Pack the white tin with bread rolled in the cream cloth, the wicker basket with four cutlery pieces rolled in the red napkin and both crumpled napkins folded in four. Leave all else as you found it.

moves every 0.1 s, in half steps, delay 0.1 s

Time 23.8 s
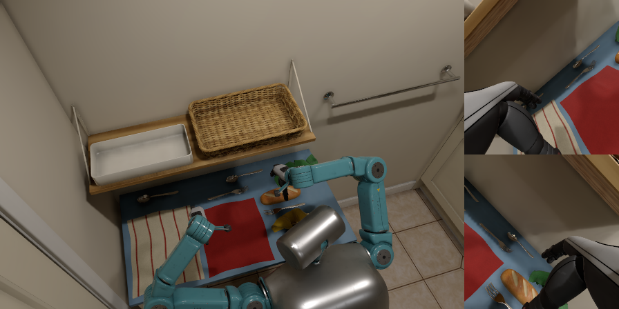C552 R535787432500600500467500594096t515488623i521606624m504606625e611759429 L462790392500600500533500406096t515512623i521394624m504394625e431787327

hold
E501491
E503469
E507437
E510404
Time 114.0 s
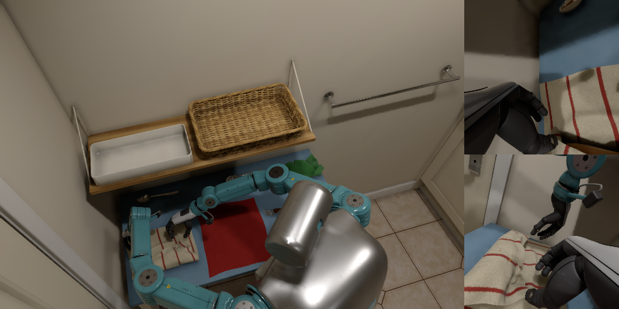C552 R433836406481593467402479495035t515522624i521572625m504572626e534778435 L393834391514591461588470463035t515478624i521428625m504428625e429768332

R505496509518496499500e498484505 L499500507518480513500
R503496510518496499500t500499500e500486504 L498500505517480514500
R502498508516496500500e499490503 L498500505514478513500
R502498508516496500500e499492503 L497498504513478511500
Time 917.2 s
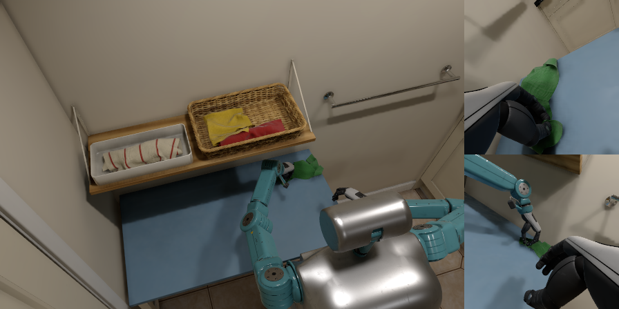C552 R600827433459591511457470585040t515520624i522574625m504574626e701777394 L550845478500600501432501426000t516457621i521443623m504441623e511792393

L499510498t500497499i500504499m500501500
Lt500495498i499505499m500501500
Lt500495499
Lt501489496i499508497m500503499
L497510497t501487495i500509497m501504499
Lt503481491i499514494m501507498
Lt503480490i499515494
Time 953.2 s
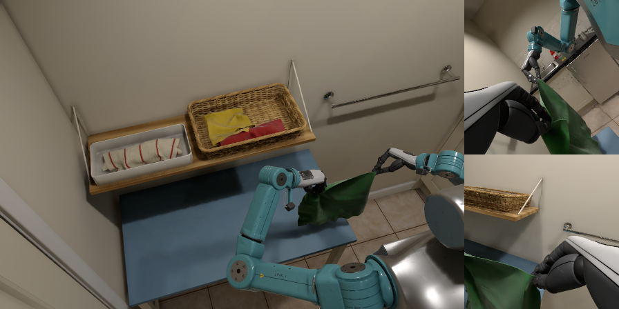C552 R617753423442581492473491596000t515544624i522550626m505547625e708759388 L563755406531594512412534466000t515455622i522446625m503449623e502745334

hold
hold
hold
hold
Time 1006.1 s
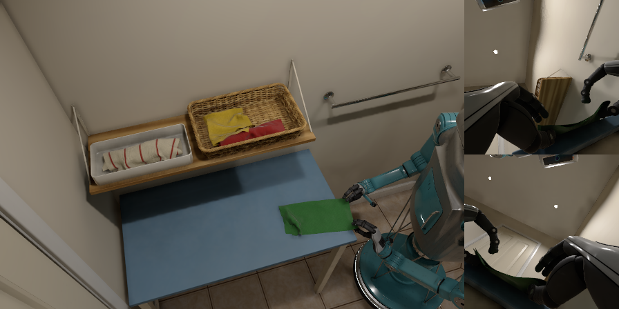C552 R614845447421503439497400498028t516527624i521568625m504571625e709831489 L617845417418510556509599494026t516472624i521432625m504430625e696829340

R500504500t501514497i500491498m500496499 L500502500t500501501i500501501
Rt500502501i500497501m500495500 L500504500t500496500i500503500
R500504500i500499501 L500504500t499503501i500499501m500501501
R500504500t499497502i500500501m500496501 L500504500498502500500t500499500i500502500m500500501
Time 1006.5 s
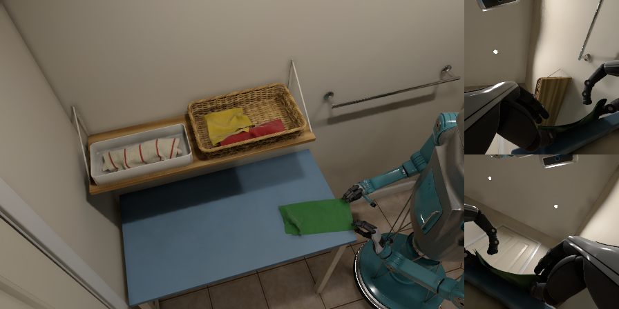C552 R614845447421503439497400498019t516531624i521565625m504566625e708832489 L617845417418510556509599494020t515469624i521436625m504433625e696829340

R500504500t500503499i500497499m500499499 L500504500t501489497i500508498m500504499
R500504500t501512497i500492498m500496499 L500504500t500497500i500504500m500505500
R500504500t499500500i500499500m500499500 L500504500m500505500
Rt500505499i500497500m500497500 Lt499502502i500501501m500504501
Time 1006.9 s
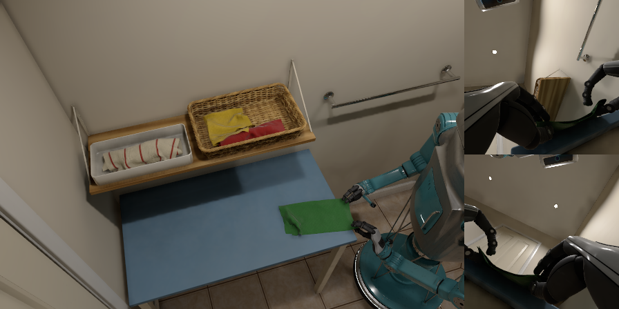C552 R614846447421503439497400498009t516537623i521559624m504563625e708832489 L617846417418511557508599493012t516466623i521440625m504437625e696829340

R500502500t499496501i500502501m500499500 L502502500t499500500i500502500m500501500
R500504500t500501501i500498501m500496500 L502502500t501489497i500508498m500504499
R500504500i500497501m500496501 L500504500t500497500i500502500m500504500
R500504500t500501500i500498500m500498500 Lt501493498i500504498m500503499
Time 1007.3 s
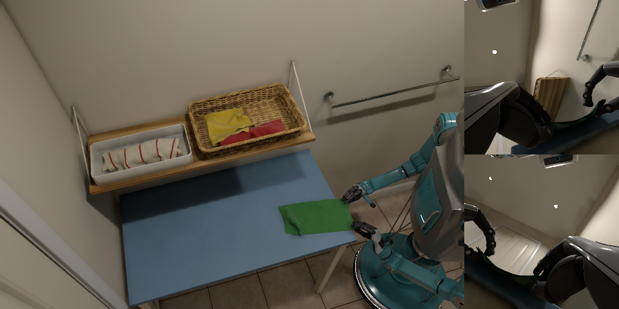C552 R614847447421503439497400498009t515535624i521559626m504559625e707832489 L618847417418511557508599493002t516460623i521445624m504441625e696829340

Rt501508498i500494498m500497499 L500502500t499504502i500498501m500501500
Rt500501500i500499500m500499500 Lt500499500i500501500m500501500
Rt500503499i500497499m500499499 Lt501493498i499506499m500503499
Rt500507498i500494498m500497499 Lt502485494i499511496m500506498
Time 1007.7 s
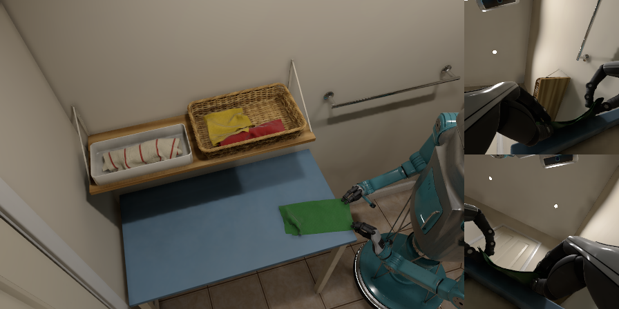C552 R614847447421503439497400498002t516539623i521555625m504557625e707832489 L618847417418511557508599493000t516460623i521446625m504443625e696830340

Rt501514495i499490496m500495498 Lt501487495
Rt502517493i499488495m501494498 Lt502484494i500511496m500505498
Rt504528486i498480491m501491496 Lt503473487i499518491m501508496
Rt504531483i499478489m501490495 Lt504468483i498522489m501510495
Ri498478489 Lt504467482i498523488m501510495
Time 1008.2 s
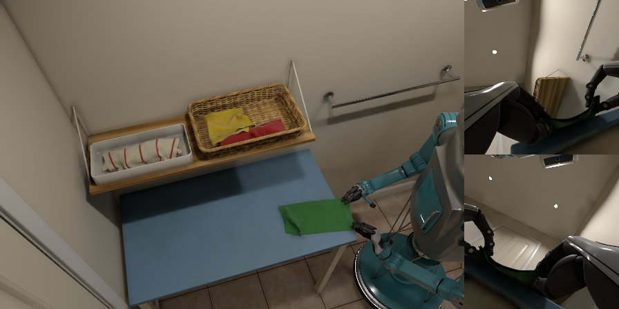C552 R614847447421503439497400498000t515542623i521554625m505554624e707832489 L618847417418511557508599493000t516459623i521446625m504447624e696830340

Rt504531482i497477488m500490495
Li498524488m500510495
hold
Lt504467482
Lt504466481i498525487m501510495
hold
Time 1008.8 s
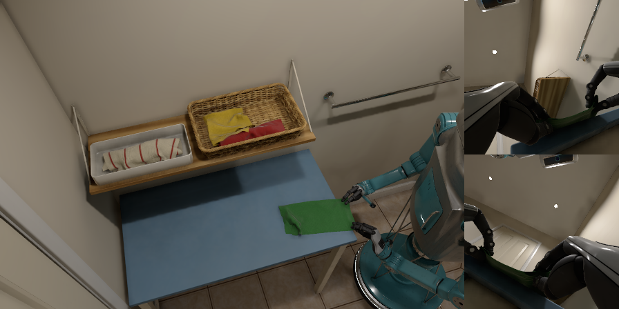C552 R614847447421503439497400498000t514544622i522553625m504554624e707832489 L618847417418511557508599493000t516459623i521446625m503449623e696830340

hold
hold
Lt504466481
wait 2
R500496500 L500496498502500500500
R498490500500500498500 L498492498504500499500
R498486500 L496488499506500501500
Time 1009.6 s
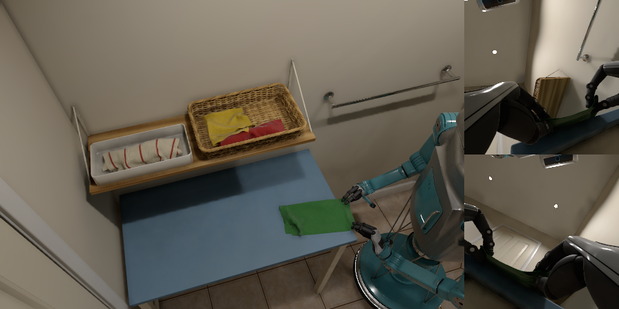C552 R614847447421503439497400498000t514544622i522553625m504554624e708832489 L618847417418510557509599494000t516459623i521446625m503450623e696829340

R496486499500500498500 L496486499506500501500
R494484499499502496500 L494484499
R494480499499502496500 L494482499504500499500
R494478499499502496500 L492478499506500499500
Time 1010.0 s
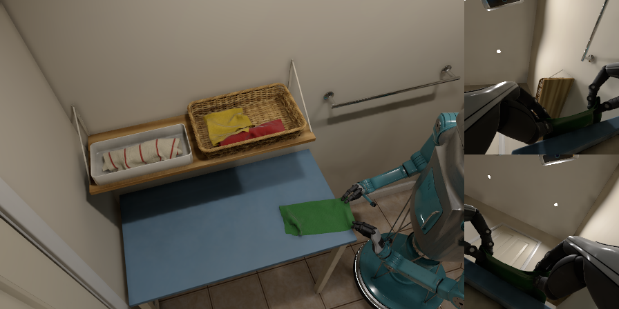C552 R613843447421505440495400498000t514544622i522553625m504554624e710831490 L616844417418508557508600497000t516458623i521446625m503451622e696829340

R492476499499502496500 L490476500
R490474498499502494500 L488474498504502497500
R490470498499502494500 L485472496503502495500
R488466498499504492500 L484468498503502493500
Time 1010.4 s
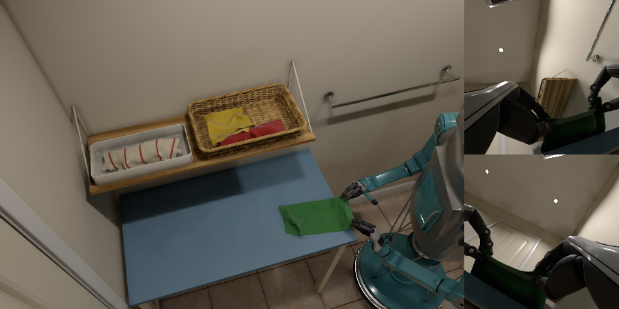C552 R611838446420508441491400499000t514544622i522553625m504554624e712831491 L614838417419508558510600501000t516458623i521446625m503452622e696829339

R484462498500504490500 L480462499501504494500
R479458497500504490500 L473456498501504492500
R475452498500506490500 L467452497502504490500
R471450498500506488500 L465450497502506486500
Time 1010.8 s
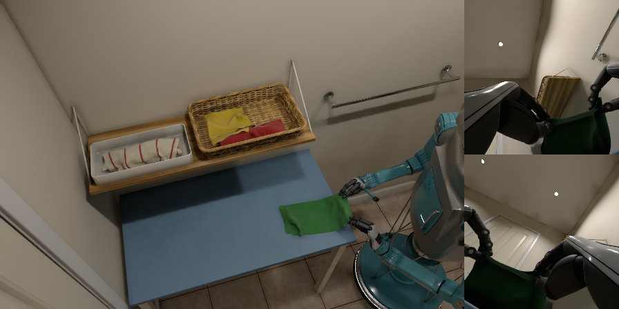C552 R607830446419514443484401499000t514544622i522553625m504554624e714830492 L609830416421512560516599502000t516458623i521446625m503452622e695828336

R470448501502506486500 L463450497502506486500
R470452501502506486500t506530484 L464454499502506486500
R472456500502506486500 L464456499500506486500
R474462500500504486500 L467460499500504486500
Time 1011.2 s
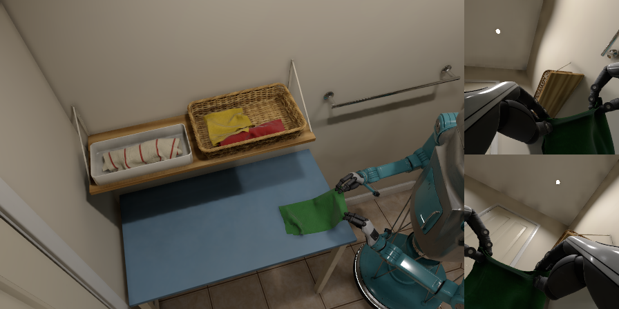C552 R600820446419523447474404499000t514544622i522553625m504554624e712830495 L602820416425519564526596502000t516458623i521446625m503452622e693828335

R474464500500504488500i497477488m501489495 L469464499500504486500
R476468500500504488500t506530483 L471470498500504488500
R476472500500504488500i497476488 L471472498500504490500
R478474499500504488500m500488494 L474474500500504490500
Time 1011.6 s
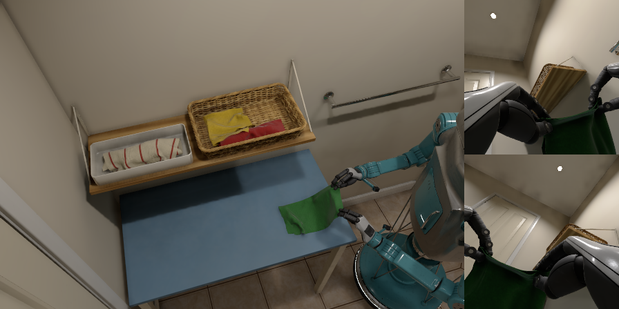C552 R595813446420531449465406500000t514544622i522553625m505554624e706830498 L595813416430526566535594500000t516458623i521446625m503452622e690829338

R478476501500504490500 L474476500500504488500
R480478501500504490500 L476478500500502490500
R482482501500504490500 L478482499500502490500
R482482501499504490500 L478484499500502490500
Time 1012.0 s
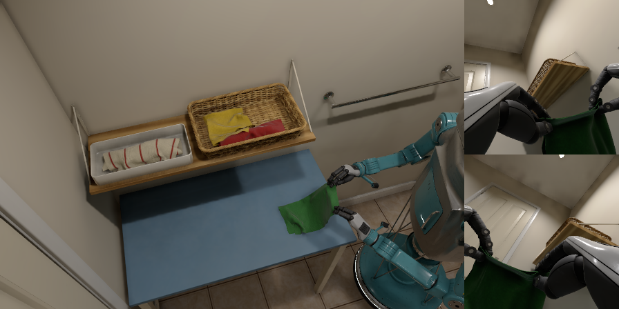C552 R590809446421537451457410500000t514544622i522553625m506554625e701829500 L590809416434531568542591500000t516458623i521446625m503452622e688831342

R484484500499502492500 L480484499501502492500
R490490500 L488490500
L496496501500500498500
hold
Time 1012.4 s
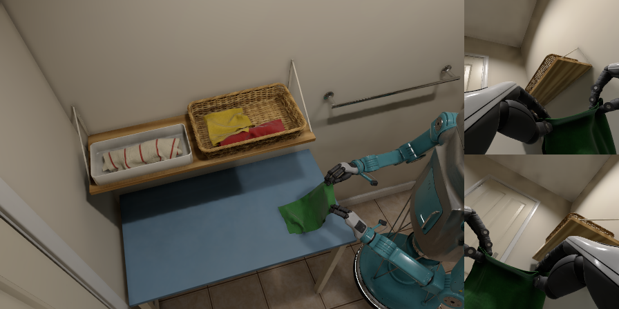C552 R588806446422540452453412501000t514544622i522553625m506554625e697829501 L587806416436534569547588499000t516458623i521446625m503452622e686831345

hold
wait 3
R500498500 L500498500
R500494500e501494496 L500494500e500492498
R500486500e501486496 L500486500e499484496
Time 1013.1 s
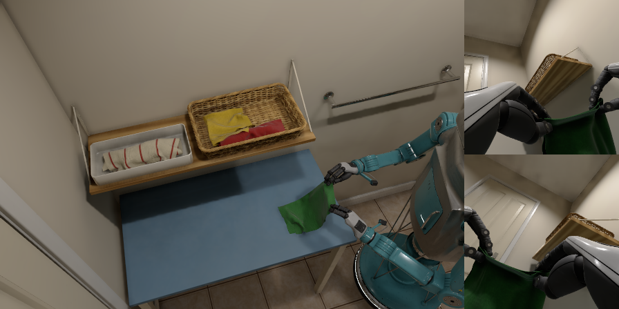C552 R588806446422540452453412501000t514544622i522553625m506554625e697828501 L587806416436535569547588499000t516458623i521446625m503452622e686831345

R500478500e501478496 L502478500e499478496
R500474500e501474496 L502474500e500474498
R500468500e501466496 L500468500e500466498
R502462500e504460497 L500460500e498460498
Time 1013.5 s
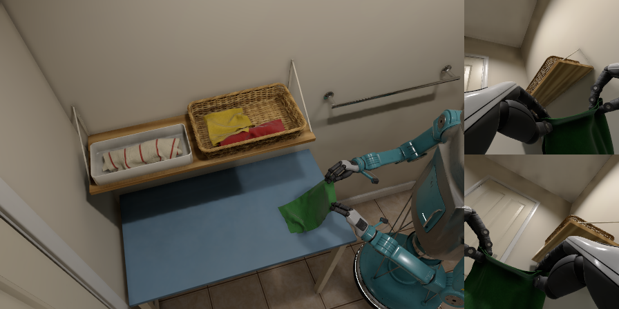C552 R588801446422540452453412501000t514544622i522553625m506554625e698823500 L587801416436535569547588499000t516458623i521446625m503452622e686826345

R502454500e502456498 L500454500e498458500
R500450500e498456498 L500450500e501458504
R500446500e496454501 L500448498e501458506
R500454500e500454500 L500454500e500458502
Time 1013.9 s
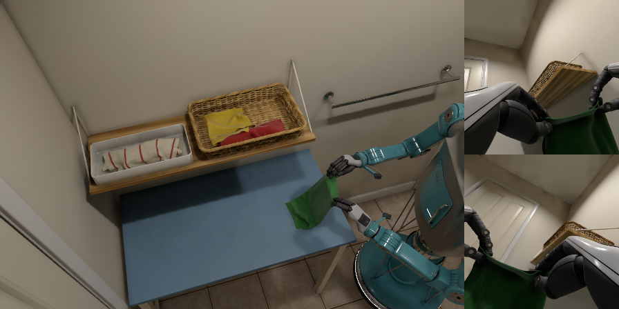C552 R588791446422540452453412501000t514544622i522553625m506554625e698813500 L587791416436535569547588499000t516458623i521446625m503452622e686817345

R500456500e502456498 L500458500e500456498
R500458500e502456498 L500458500e500456498
R500458500e502456498 L500458500e500456498
R500458500e502456500 L500458500e500456498
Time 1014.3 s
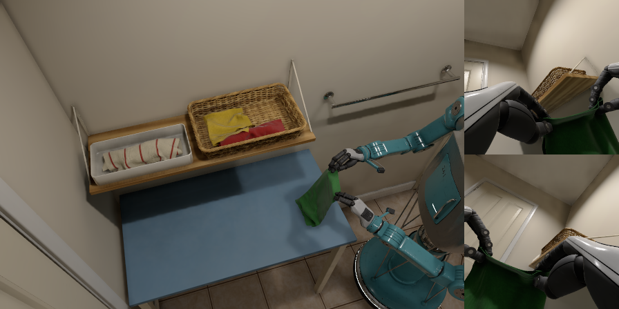C552 R588781446422540452453412501000t514544622i522553625m506554625e698804500 L587781416436535569547588499000t516458623i521446625m503452622e686807345

R500456500e500456498 L500456500e500456500
R500460500e502456498 L500458500e500456498
R500458500e502456498 L500458500e500456500
R500458500e502456500 L500460500e500456498
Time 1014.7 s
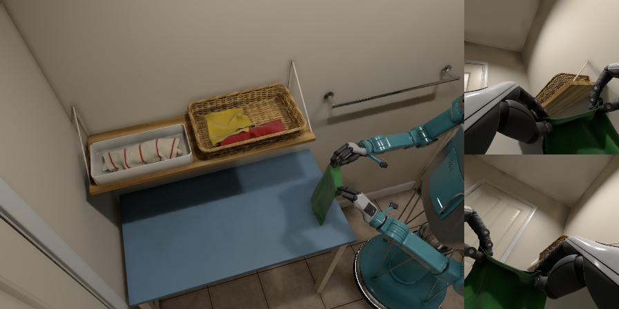C552 R588772446422540452453412501000t514544622i522553625m506554625e698795499 L587772416436535569547588499000t516458623i521446625m503452622e685798345

R500456500e500456500 L500456500e500456500
R500458500e502456500 L500458500e500456500
R500460500e502456498 L500458498e500456500
R500460500e502456498 L500460500e500456498
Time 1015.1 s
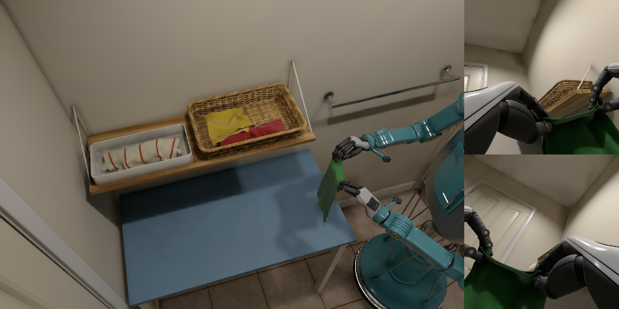C552 R588763446422540452453412501000t514544622i522553625m506554625e698785499 L587763416436535569547588499000t516458623i521446625m503452622e686789345

R500456500e500456500 L500456500e500456500
R500456500e500456500 L500456500e500456500
R500460500e502456498 L500458500e500456498
R500460500e502456498 L500460500e500456498
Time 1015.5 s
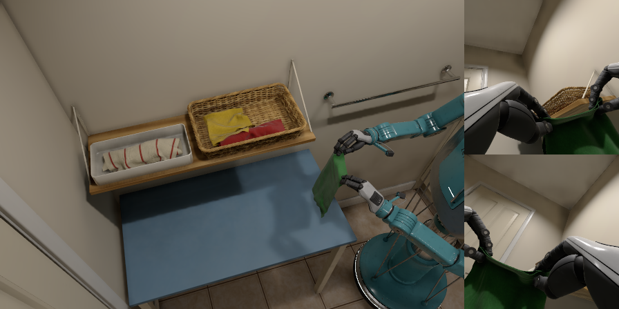C552 R588754446422540452453412501000t514544622i522553625m506554625e698776499 L587754416436535569547588499000t516458623i521446625m503452622e685780344

R500460500e502456498 L500460500e500456498
R500456500e500456500 L500458500e500456500
R500458500e500456500 L500458500e500456500
R500456500e500456500 L500456500e500456500
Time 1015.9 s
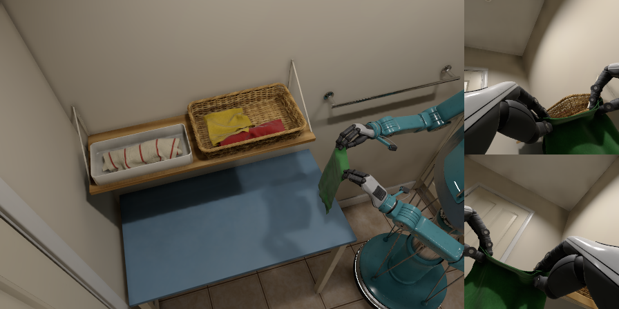C552 R588744446422540452453412502000t514544622i522553625m506554625e699767499 L587744416436535569547588499000t516458623i521446625m503452622e685770344

R500458500e502456498 L500458500e500456500
R498458500e500456498 L500458500e500456500
R498460500e502456498 L500460500e500456498
R500456500e500456500 L500456500e498456500
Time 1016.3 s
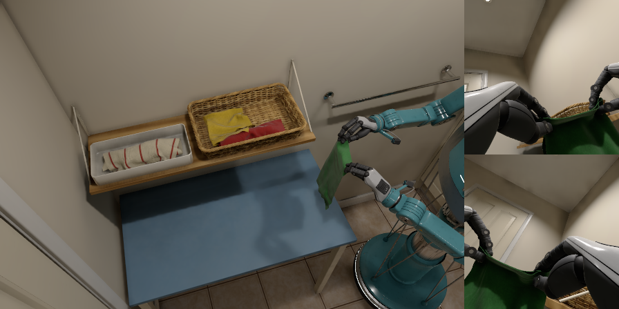C552 R588736446422540452453412501000t514544622i522553625m506554625e699757498 L587737416436535569547588499000t516458623i521446625m503452622e685761344

R500458500e502456500 L500458500e500456500
R500456500e500456500 L500456500e500456500
R500458500e502456498 L500460500e500456498
R500458500e502456500 L500458500e500456498
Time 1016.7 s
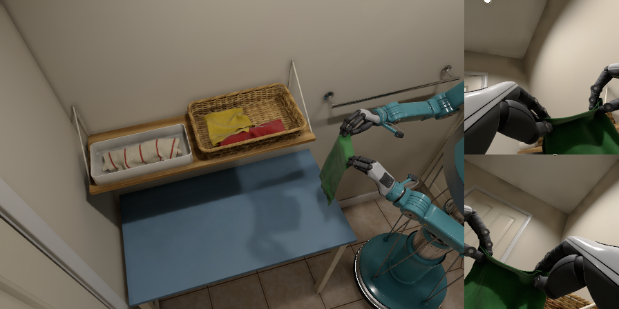C552 R588727446422540452453412501000t514544622i522553625m506554625e699748498 L587727416436535569547588499000t516458623i521446625m503452622e685752344

R500458500e502456500 L500458500e500456500
R500456500e500456500 L500456500e500456500
R500458500e502458498 L500458500e500456500
R500458500e502458498 L500458500e498456498
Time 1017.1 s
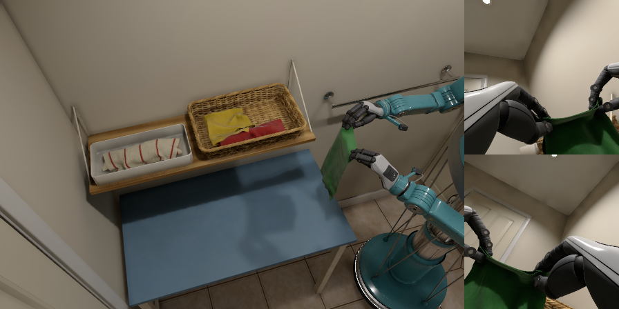C552 R588718446422540452453412501000t514544622i522553625m506554625e699739498 L587719416436535569547588499000t516458623i521446625m503452622e685742344

R500458500e500458500 L500458500e498456498
R500460500e502458500 L500460500e500458498
R500466500e504458497 L500466500e500458498
R500474500e504464497 L500474500e501462496
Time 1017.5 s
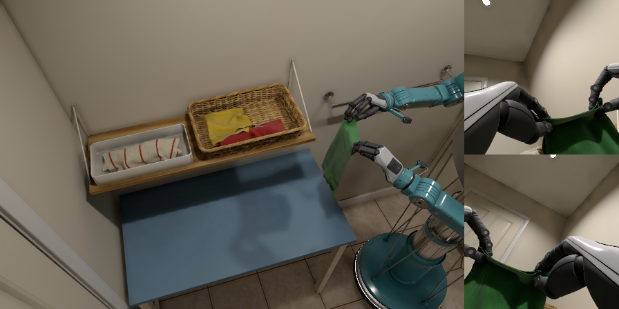C552 R588709446422540452453412501000t514544622i522553625m506554625e699730498 L587709416436535569547588499000t516458623i521446625m503452622e685733343

R500480500e502474500 L500480500e500472498
R500488500e500486500 L500488500e500486500
Re500494500 Le500494500
hold
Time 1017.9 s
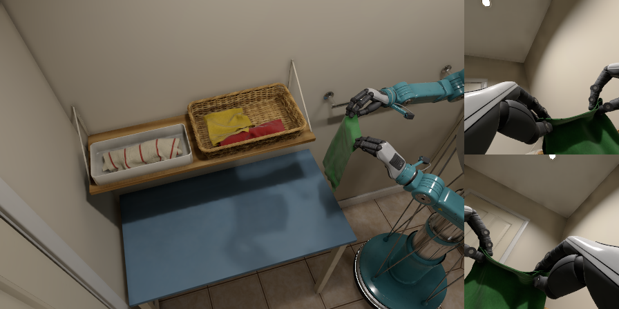C552 R588706446422540452453412501000t514544622i522553625m506554625e700726498 L587707416436535569547588499000t516458623i521446625m503452622e685729343

R500498500
L500498498
hold
hold
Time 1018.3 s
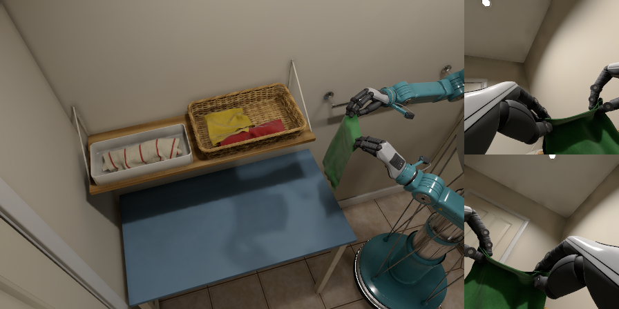C552 R588706446422540452453412501000t514544622i522553625m506554625e700726498 L587706416436535569547588499000t516458623i521446625m503452622e685729343

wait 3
R498490500501502494500 L496488501499502496500
R496478501500502490500 L494478501500502490500e494502517
R494472501500502488500 L492472501500502488500e494504527
R494472501500502486500 L494472503500502488500e492504528
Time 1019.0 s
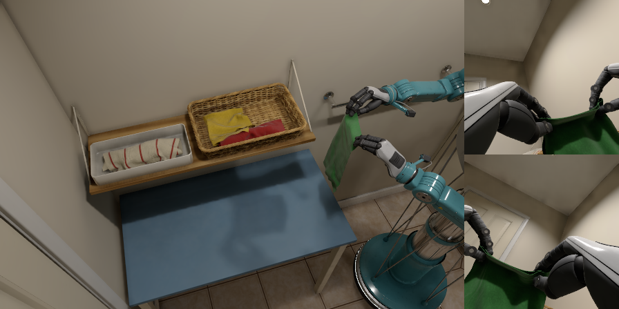C552 R587704446424544453449414502000t514544622i522553625m506554625e698726498 L586704416438537569551586499000t516458623i521446625m503452622e684730345

R496470501500502486500 L494470501498502486500
R496466501500502486500 L494468501500502484500
R494464501500502484500 L494464501500502484500e475494522
R492462499499502482500 L492462501499502482500e463490510
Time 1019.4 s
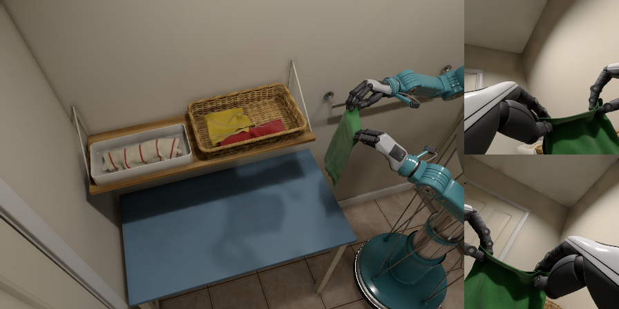C552 R586697446428552454440420503000t514544622i522553625m506554625e692724498 L585698417444544570560580498000t516458623i521446625m503452622e681729350

R492458499499502480500 L490458501499502480500e452486501
R492456499499502478500 L490454500499502478500e443480497
R494450499498502476500i497476487e440468503 L490450500498504476500e432472494
R494446499498504472500 L490446500498504474500e421464488
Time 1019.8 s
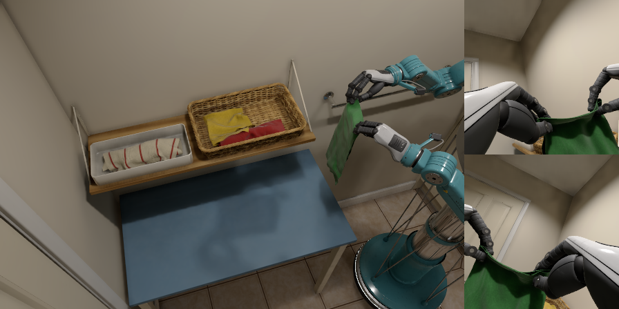C552 R585689446436562455429430504000t514544622i522553625m506554625e681719498 L583689417452552571571570496000t516458623i521446625m503452622e669725350

R494442499497504470500 L488442502497504470500e410450479
R492438499499504468500 L486440500497504468500e407438486
R492436499499504466500e418422506 L486438498497504466500
R492436499497504466500e423412510 L488438500497504466500
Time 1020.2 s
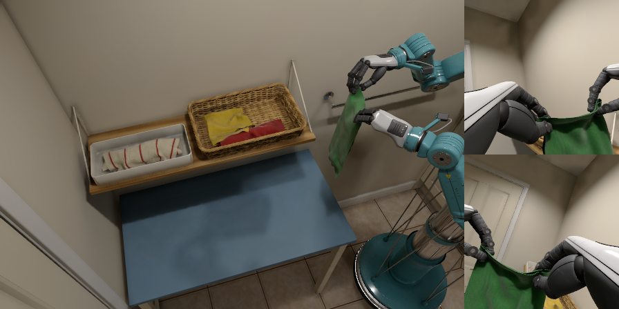C552 R584675446452575455414450508000t514544622i522553625m506554625e665707497 L581675417469564571586550492000t516458623i521446625m503452622e650714348

R494440501497504468500e433416500 L492438501495504468500
R496442501497504470500e443418498 L494440501496504472500
R498444498498504474500e453418507 L494444499496504474500e444430502
R498448500496504476500e463418512 L495448497498502476500e450428491
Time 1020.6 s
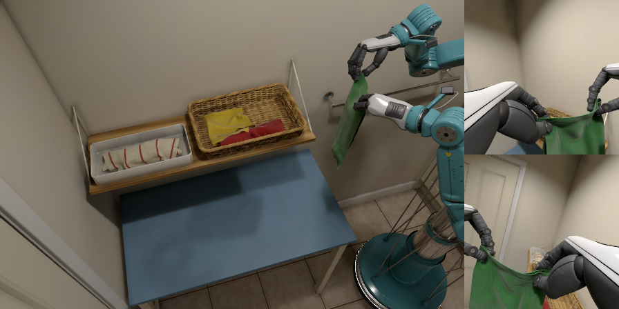C552 R584665446466582455406468511000t514544622i522553625m506554625e653689498 L580664417484570570594533489000t516458623i521446625m503452622e637699351

R496452501497502478500e471424510 L495452497497502478500e461434496
R498454500497502480500e476432500 L496456499497502480500e469440507
R500458500497502482500e482440501 L496460501497502482500
R500462498498502484500e487440506 L498462500498502484500
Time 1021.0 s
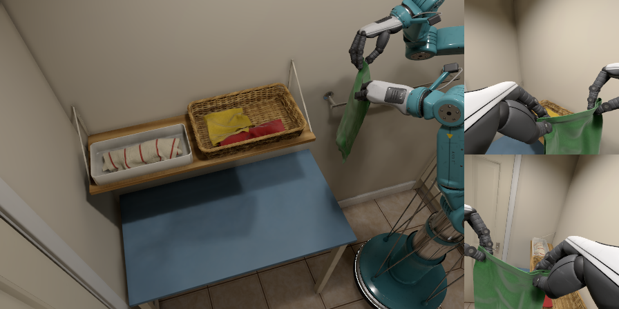C552 R584655446479586453402483513000t514544622i522553625m506554625e647674499 L580655416496573568598517487000t516458623i521446625m503452622e629686352

R498466498500502486500e491440509 L498464500498502486500e480450501
R498468500498502486500e493444507 L498468500498502488500e484450490
R498470500498502488500e494454499 L498472498498502488500e487454492
R500472500499502490500e495464495 L498472498498502488500
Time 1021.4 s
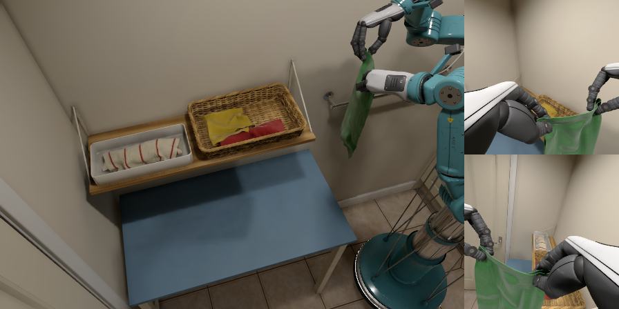C552 R584648446487587452401494515000t514544622i522553625m506554625e646663500 L580648416505574567599507485000t516458623i521446625m503452622e626676351

R500476498499502490500e495466491 L498474500499500490500
R500476498499502492500e497468494 L498476500499500492500
R500486500499500494500e500480500 L500486500
R500494500 L500494500
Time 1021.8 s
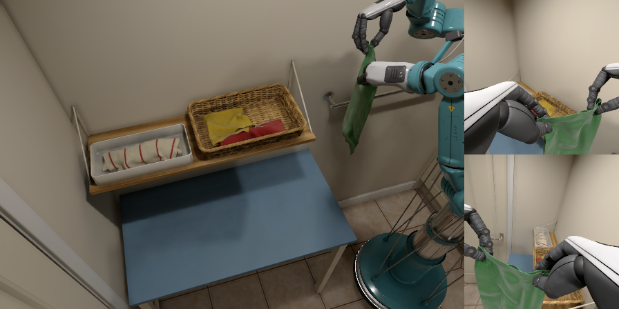C552 R584643445492587452401500516000t514545622i522553625m506554625e645656499 L579643416510574566599500484000t516458623i521446625m503452622e624670353

hold
hold
hold
B500503498
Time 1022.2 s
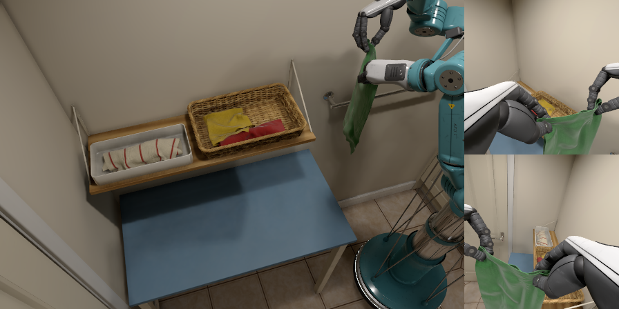C552 R584642445493587452401501516000t514545622i522553625m506554625e645656499 L579642416510574566599500484000t516458623i521446625m503452622e624670353

B502510491
B504521481
B506532471
B508542463
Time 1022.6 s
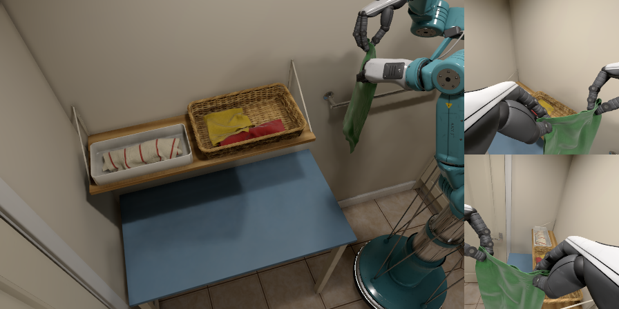C552 R583642446491587452402501520000t514544622i522553625m506554625e647656494 L578642417513574566598500480000t516458623i521446625m503452622e618670350

B510550455
B511556449
B512560445
B513563442
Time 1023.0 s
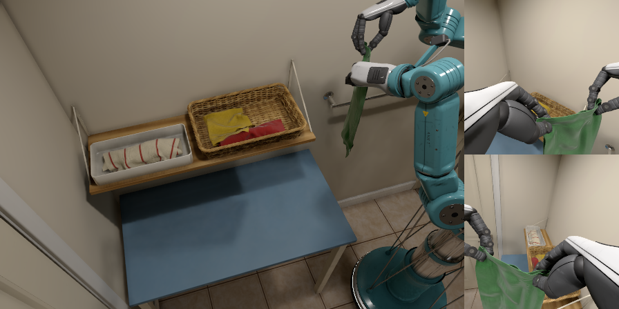C552 R580642441484587454406501533000t514544622i522553625m506554625e650656481 L571642413522574563594500467000t516458623i521446625m503452622e601670342

B514564441
B514564442
B513561445
B511556449
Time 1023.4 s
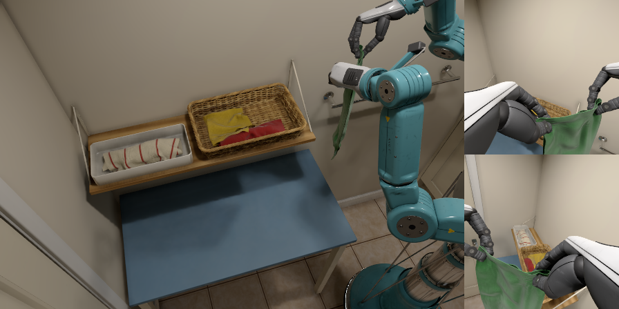C552 R576642437476587457413501550000t515544622i522553625m506554625e652656464 L561642412533574558587500450000t516458623i521446625m503452622e578670337

B510549454
B508542461
B506533470
B504523480
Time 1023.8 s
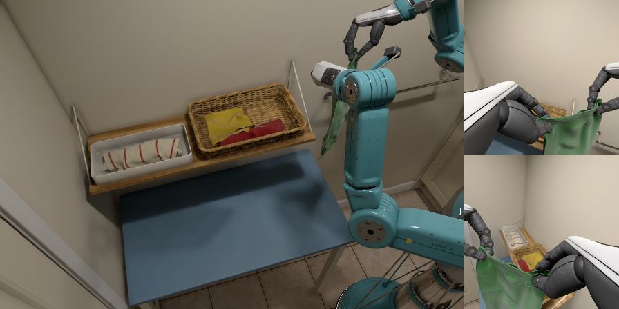C552 R572642436471587461421501561000t515544622i522553625m506554625e651656453 L554642412541574554579500439000t516458623i521446625m503452622e563670335

B502512489
B502505495
R507500505 B504507492
B508516484
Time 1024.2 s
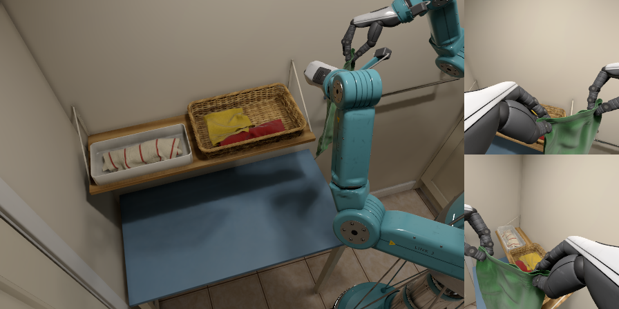C552 R572642436469587462423501564000t515544622i522553625m506553625e651656451 L553642414542574552577500436000t516458623i521446625m503452622e559670336

B513526474
L488504492500500497500 B518534466
B523541459
B526547453
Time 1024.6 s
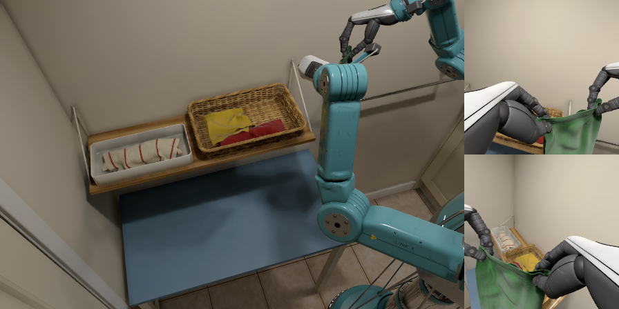C552 R567642438466587465428501570000t515544622i522553625m506553625e647656446 L547642417547574548572500430000t516458623i521446625m503452622e544670341

L500500506 B529551447
B531555443
B533557441
B533558440
